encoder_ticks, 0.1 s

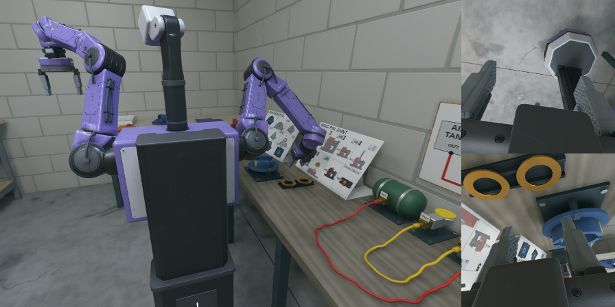R joints 146 11 -80 134 108 -78 61, 248 -545 137, 59 -2 -81, 4 100 1, 55. L joints 162 -16 -52 74 74 -133 6, 416 395 484, 0 0 -100, 0 -100 0, 94. Torso joints 699. Base. Camera -642 35 556, 90 -26 -34, -28 -96 -1
3712,2169,1140,3577,3276,1166,2747,55,3887,1865,1451,2895,2891,535,2114,94,699,0,0,2048

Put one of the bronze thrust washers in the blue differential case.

3686,2237,1182,3572,3331,1194,2664,55,3887,1866,1450,2895,2891,536,2112,94,699,0,0,2048
